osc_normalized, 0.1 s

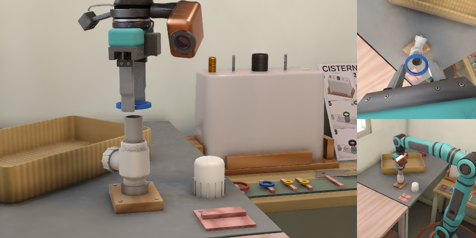R 540 -77 177, 0 0 -100, -40 -92 0, 57. Camera 662 829 326, -21 -96 -19, -98 21 0

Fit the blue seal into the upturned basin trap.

[0.000, 0.000, 0.000, 0.000, 0.000, 0.000, 0.14]
